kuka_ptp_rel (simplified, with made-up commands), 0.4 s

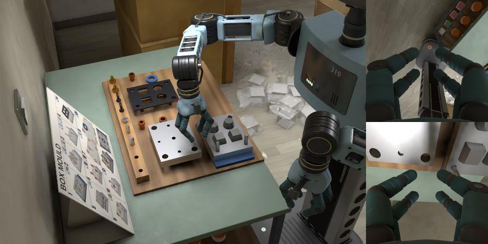R joints 80 46 -73 103 -87 89 59, 475 -133 141, 0 24 -97, -100 6 1, 27, tips 19 -21 131, 19 21 131, -19 21 131, -19 -21 131. L joints 110 65 -88 110 -75 106 -20, 422 279 247, -1 0 -100, 39 -92 0, 22, tips 19 19 131, 19 -19 131, -19 -19 131, -19 18 131. Torso joints 724. Base. Camera 905 668 1037, -32 -66 -68, -88 47 -4

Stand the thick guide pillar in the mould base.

R: PTP_REL {A1 -0.09, A2 -2.96, A3 1.39, A4 -22.14, A5 -0.36, A6 -2.42, A7 -9.29}
L: PTP_REL {A1 0.01, A2 0.05, A3 0.01, A4 0.06, A5 0.01, A6 0.00, A7 0.01}
L: GRIP(22.2)
